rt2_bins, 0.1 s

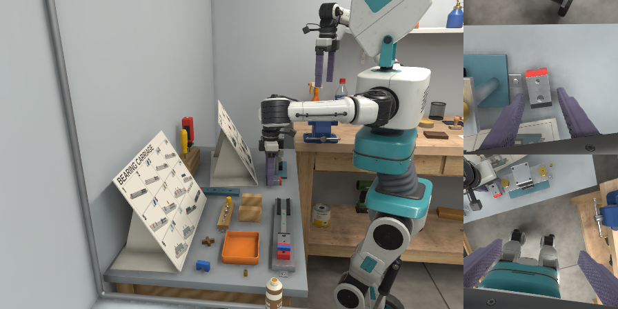R 302 -38 387, 0 0 -100, 0 -100 0, 128. L 425 187 23, 0 1 -100, -53 85 1, 56. Base. Camera -161 1408 623, 50 -80 -34, -85 -52 -2

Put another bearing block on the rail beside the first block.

0 128 128 128 128 128 128 0 128 128 128 128 128 128 223 128 128 128
